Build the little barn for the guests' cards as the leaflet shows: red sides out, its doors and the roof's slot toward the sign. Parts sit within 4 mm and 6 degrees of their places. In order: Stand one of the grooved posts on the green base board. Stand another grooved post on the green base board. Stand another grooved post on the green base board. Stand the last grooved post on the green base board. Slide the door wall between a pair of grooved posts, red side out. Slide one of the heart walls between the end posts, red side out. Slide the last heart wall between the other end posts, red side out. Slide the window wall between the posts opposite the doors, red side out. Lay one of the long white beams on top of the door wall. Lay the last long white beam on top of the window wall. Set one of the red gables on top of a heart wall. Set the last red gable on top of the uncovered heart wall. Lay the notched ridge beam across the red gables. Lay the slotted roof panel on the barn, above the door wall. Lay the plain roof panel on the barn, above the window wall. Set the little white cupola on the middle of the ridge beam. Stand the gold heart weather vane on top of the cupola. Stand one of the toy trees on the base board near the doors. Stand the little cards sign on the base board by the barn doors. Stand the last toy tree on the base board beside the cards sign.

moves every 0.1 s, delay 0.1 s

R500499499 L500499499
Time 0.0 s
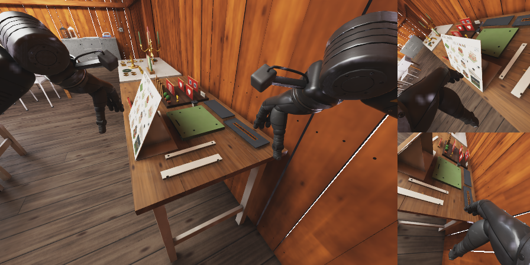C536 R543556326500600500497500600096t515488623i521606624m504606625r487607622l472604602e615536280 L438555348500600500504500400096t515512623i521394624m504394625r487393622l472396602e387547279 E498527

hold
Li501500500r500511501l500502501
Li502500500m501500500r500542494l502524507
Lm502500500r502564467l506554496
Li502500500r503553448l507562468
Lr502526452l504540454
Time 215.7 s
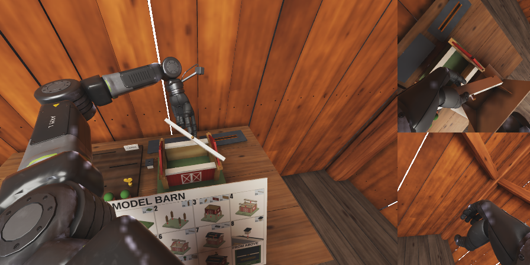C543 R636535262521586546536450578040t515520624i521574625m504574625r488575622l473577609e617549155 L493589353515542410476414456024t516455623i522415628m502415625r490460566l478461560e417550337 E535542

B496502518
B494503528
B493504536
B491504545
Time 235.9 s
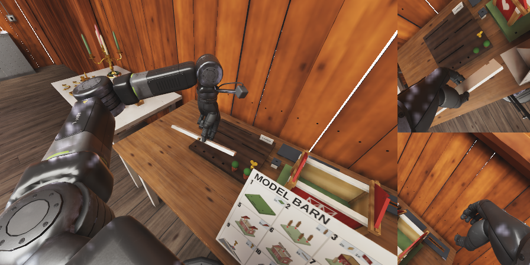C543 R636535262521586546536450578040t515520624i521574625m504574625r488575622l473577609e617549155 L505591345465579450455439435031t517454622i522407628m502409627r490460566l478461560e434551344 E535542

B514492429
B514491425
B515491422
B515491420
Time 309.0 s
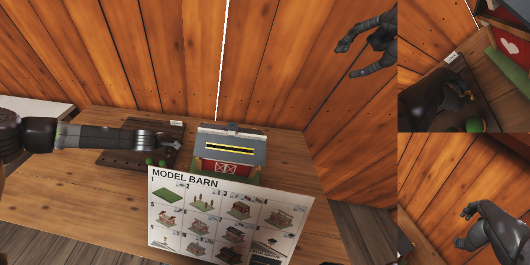C548 R587534340488586549480450584051t515514624i524580625m506580625r490540566l478539560e638551247 L466640354500600500483500401005t516461623i522441624m504441623r490460566l478461560e399554300 E496546

Lt502490498i499508497m500507496
Lt501488496m501507496
Lt501485495m501507496
Lt501482492m501507496
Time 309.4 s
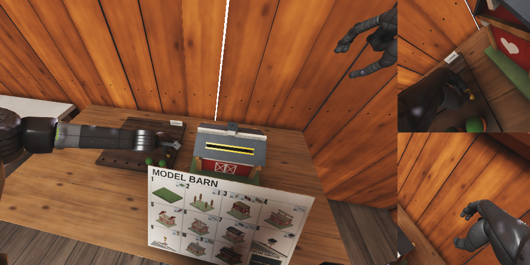C548 R587534340488586549480450584051t515514624i524580625m506580625r490540566l478539560e638551247 L466640354500600500483500401000t517458623i521443623m504445621r490460566l478461560e399554300 E496546

Lt501481491
Lt500480491i500508497
Lt500480490
hold
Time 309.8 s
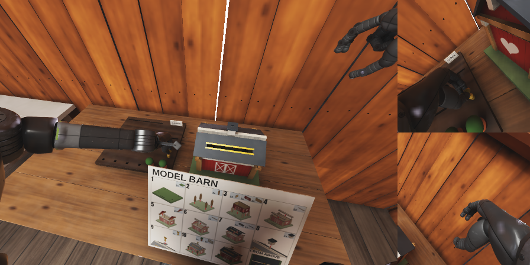C548 R587534340488586549480450584051t515514624i524580625m506580625r490540566l478539560e638551247 L466640354500600500483500401000t518456623i521441624m505445621r490460566l478461560e399554300 E496546

L499497500
L499493500
L499487499
L499479499
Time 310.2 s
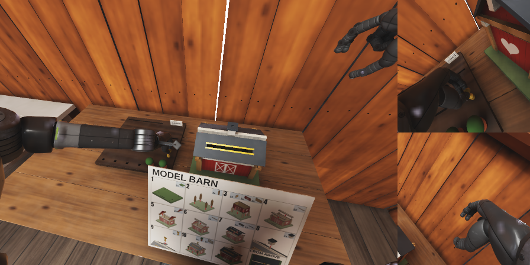C548 R587534340488586549480450584051t515514624i524580625m506580625r490540566l478539560e638551247 L466639354500600500483500401000t518456623i521441624m505445621r490460566l478461560e398553300 E496546

L502472499
L507465499
L513460499e506475503
L520455498e511471504
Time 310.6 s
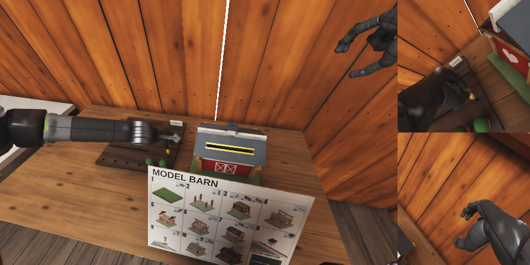C548 R587534340488586549480450584051t515514624i524580625m506580625r490540566l478539560e638551247 L467629354500600500483500401000t518456623i521441624m505445621r490460566l478461560e397547299 E496546

L525452498e517469506
L528451497
L529448498
L530448498
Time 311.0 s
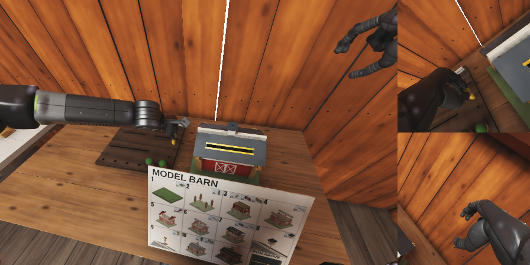C548 R587534340488586549480450584051t515514624i524580625m506580625r490540566l478539560e638551247 L478609354500600500483500401000t518456623i521441624m505445621r490460566l478461560e404533301 E496546

L530450498e524472504
L533453497e528472504
L538458497500501500500
L544466497
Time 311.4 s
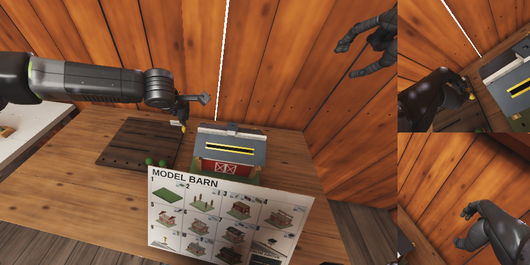C548 R586534340488586549480450584051t515514624i524580625m506580625r490540566l478539560e638551247 L489591353500600500483500401000t518456623i521441624m505445621r490460566l478461560e411525302 E496546

L549472497
L552477496500500500500e549487508
L553480496e551489506
L554483496e553492504
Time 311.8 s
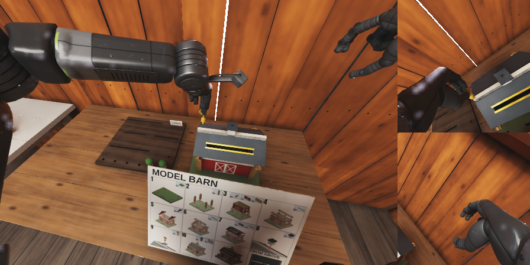C548 R586534340488586549480450584051t515514624i524580625m506580625r490540566l478539560e638550247 L511579352500600500482500402000t518456623i521441624m505445621r490460566l478461560e433517306 E496546

L550490496
L541498497e540509505
L528504498e527519508
L514507499e515519507
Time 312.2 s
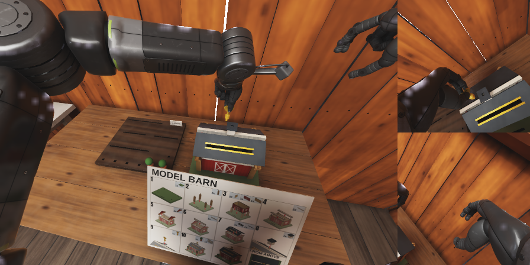C548 R586534340488586549480450584051t515514624i524580625m506580625r490540566l478539560e637550247 L529576350499600500482500402000t518456623i521441624m505445621r490460566l478461560e448520308 E496546

L504506500e506514505
Le503506502
hold
hold
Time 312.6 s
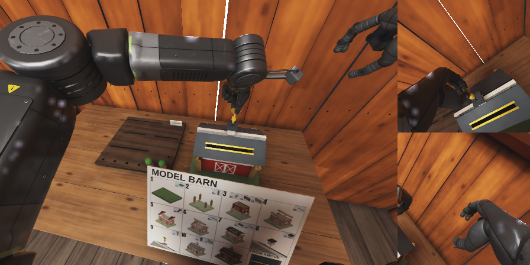C548 R586534340488586549480450584051t515514624i524580625m506580625r490540566l478539560e637550247 L532578350500600500483500402000t518456623i521441624m505445621r490460566l478461560e449524309 E496546

L500499499
L499499499500501500500
L498500499500504500500
L498501499501506499500e493508503
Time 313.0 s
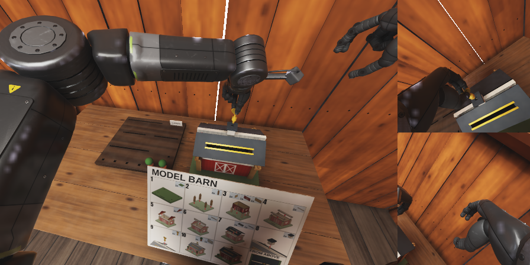C548 R586534340488586549480450584051t515514624i524580625m506580625r490540566l478539560e637550247 L532578350500600500482500402000t518456623i521441624m505445621r490460566l478461560e449524309 E496546

L498501499501507498500e490514505
L497501499501508498500
L497501499501508499500
L498501498501508499500
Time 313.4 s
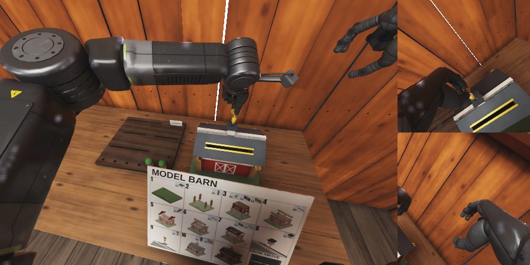C548 R586534340488586549480450584051t515514624i524580625m506580625r490540566l478539560e637550247 L532579350501600501473501404000t518456623i521441624m505445621r490460566l478461560e446527310 E496546

L499500498501508498500
L499500498501509498500
L498501499501509498500
L497502498501508499500
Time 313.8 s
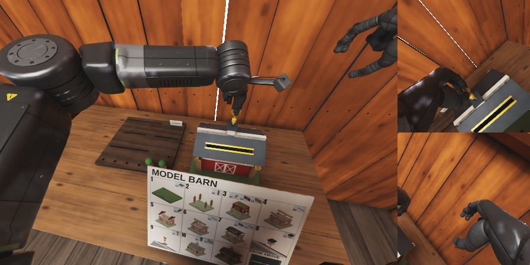C548 R586534340488586549480450584051t515514624i524580625m506580625r490540566l478539560e637550247 L532580350503600502462503408000t518456623i521441624m505445621r490460566l478461560e442529311 E496546

L498502499
L499502500
L499503500
L499504499
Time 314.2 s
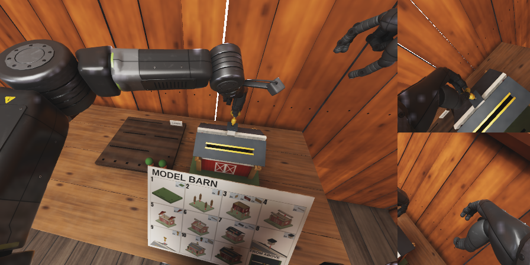C548 R586534340488586549480450584051t515514624i524580625m506580625r490540566l478539560e638550247 L532581350504600503456504411000t518456623i521441624m505445621r490460566l478461560e440531311 E496546

L498504499
L498504499
L499505499
L499505499
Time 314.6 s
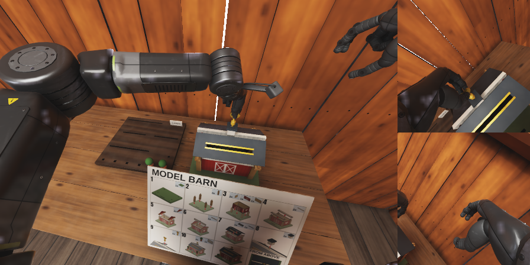C548 R586534340488586549480450584051t515514624i524580625m506580625r490540566l478539560e637550247 L531583350504600503456504410000t518456623i521441624m505445621r490460566l478461560e439532312 E496546

L499505499
L499504499
hold
L499501499
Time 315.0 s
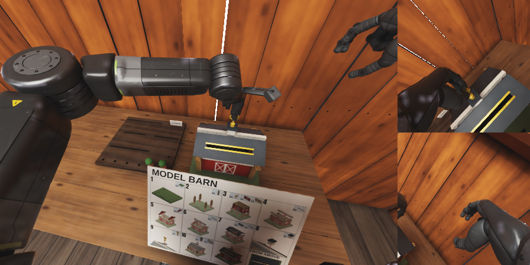C548 R586534340488586549480450584051t515514624i524580625m506580625r490540566l478539560e637550247 L531585350504600503456504410000t518456623i521441624m505445621r490460566l478461560e439533312 E496546

L499501499500501500500
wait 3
Lt500490496i500505499m500503499
L499501500t500499500i500501500m500501500
Lt500501500i500499500m500499500
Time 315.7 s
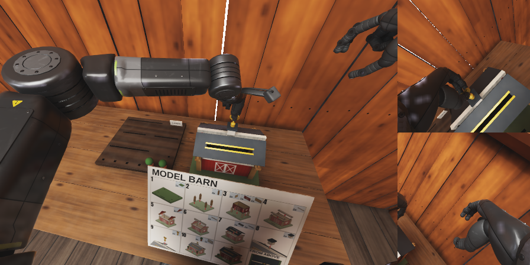C548 R586534340488586549480450584051t515514624i524580625m506580625r490540566l478539560e637550247 L532585350505600503455505411000t518456623i522440624m505444621r490460566l478461560e439534312 E496546

Lt500502500i500498500m500498500
Li500498500m500498500
Lt500502500i500497500m500497500
Lt499515500i500491500m500489502
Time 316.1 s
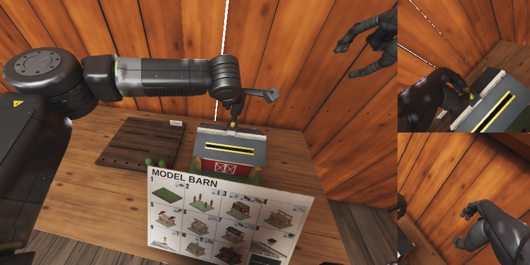C548 R586534340488586549480450584051t515514624i524580625m506580625r490540566l478539560e637550247 L531586350504600503455504411003t518458623i522438624m505442621r490460566l478461560e439534312 E496546

Lt498521501i501484501m501482503
Lt498523501i501483501m501480503
Lt498515501i502489501m501487502
Li501497500m500495501
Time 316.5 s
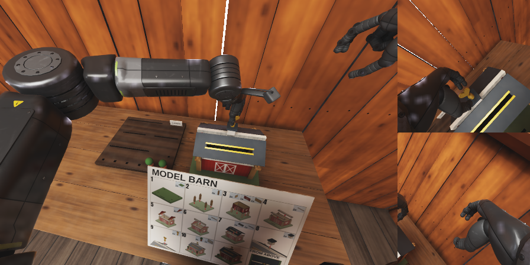C548 R586534340488586549480450584051t515514624i524580625m506580625r490540566l478539560e637550247 L531586350504600503455504411045t516481624i523420626m506422624r490460566l478461560e439534312 E496546

Li501501500m500500501
hold
Lt500501500
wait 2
L499497499
L499493499
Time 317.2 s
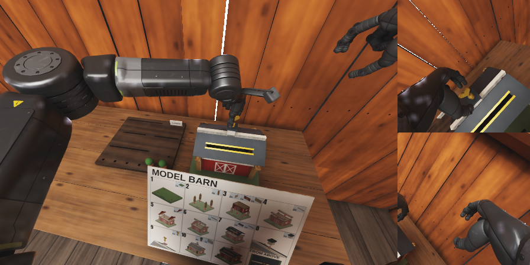C548 R586534340488586549480450584051t515514624i524580625m506580625r490540566l478539560e637550247 L531585350504600503455504411048t515485624i524421626m506422625r490460566l478461560e439534312 E496546

L499487499
L499480499
L495476498500502499500
L490477495500506499500
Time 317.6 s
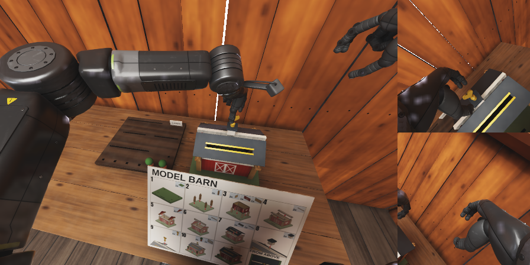C548 R586534340488586549480450584051t515514624i524580625m506580625r490540566l478539560e637550247 L531580350504600503455504411048t515485624i524421626m506422625r490460566l478461560e439532311 E496546

L481483491499512499500
L472490486499519499500
L464498482498524499500e454510493
L460503479498527499500
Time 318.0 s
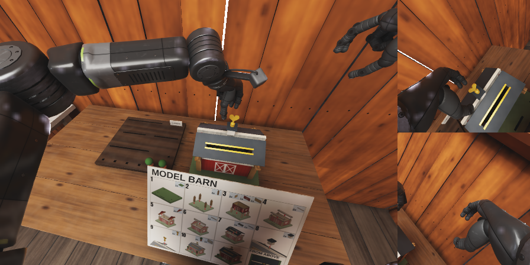C548 R586534340488586549480450584051t515514624i524580625m506580625r490540566l478539560e637550247 L523574346506600501439504421048t515485624i524421626m506422625r490460566l478461560e430531310 E496546

L459508479498528499500
L459511479498529499500
L459514479497529499500
L459515479497529499500
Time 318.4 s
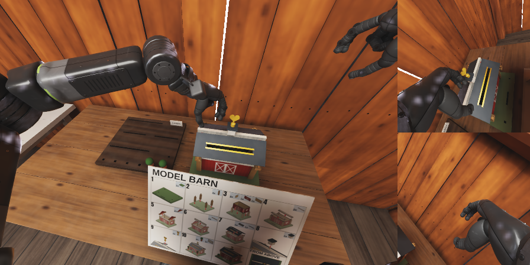C548 R586534340488586549480450584051t515514624i524580625m506580625r490540566l478539560e638551247 L508578338507600496414504450048t515485624i524421626m506422625r490460566l478461560e411539306 E496546

L459515479497529499500
L459515478497530500500
L459515479497529501500
L459515479497529501500e484516488
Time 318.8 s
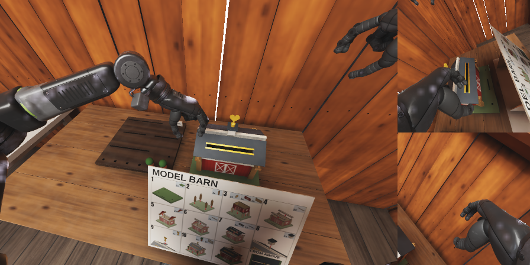C548 R586534340488586549480450584051t515514624i524580625m506580625r490540566l478539560e638551247 L492584329505599491401503487048t515485624i524421626m506422625r490460566l478461560e398550300 E496546

L460515479497528501500e485513488
L463514480497527501500e488511490
L469512484497523501500e492508493
L477508488498517501500e496506496
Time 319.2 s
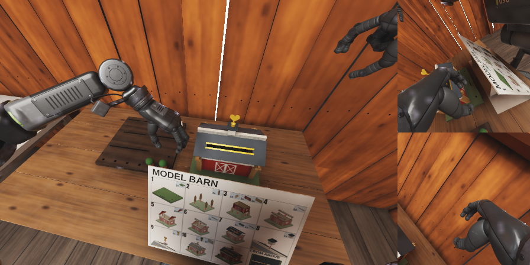C548 R587534340488586549480450584051t515514624i524580625m506580625r490540566l478539560e638551247 L477590321500599487403503524048t515485624i524421626m506422625r490460566l478461560e392556295 E496546

L486504493499510501500
L493502497
hold
hold
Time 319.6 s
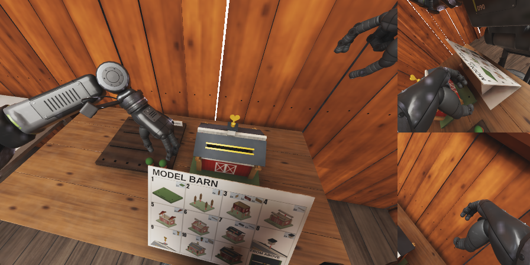C548 R587534340488586549480450584051t515514624i524580625m506580625r490540566l478539560e638551247 L472592319497599486407503536048t515485624i524421626m506422625r490460566l478461560e391558293 E496546

hold
B500500497
B500501490
B500503478
B500505466
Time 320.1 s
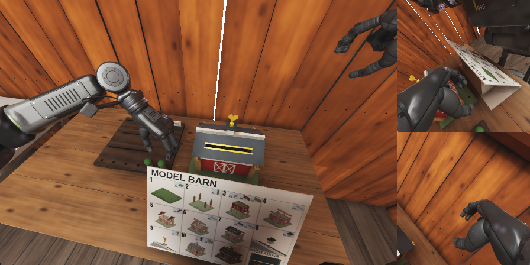C548 R587534340488586549480450584051t515514624i524580625m506580625r490540566l478539560e638551248 L472592319497599486407502536048t515485624i524421626m506422625r490460566l478461560e390558292 E496546

B500506455
B500507447
B500508439
B500509432
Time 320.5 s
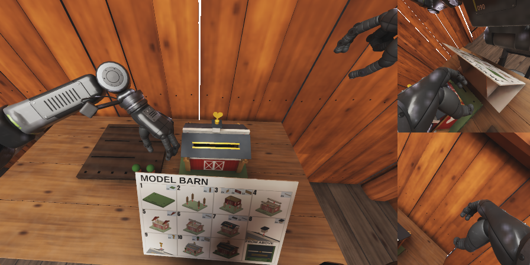C548 R586534340488586549480450584051t515514624i524580625m506580625r490540566l478539560e638551247 L472592319497599486407502536048t515485624i524421626m506422625r490460566l478461560e391558293 E496546

B500509428
B500510424
B500511421
B501510423
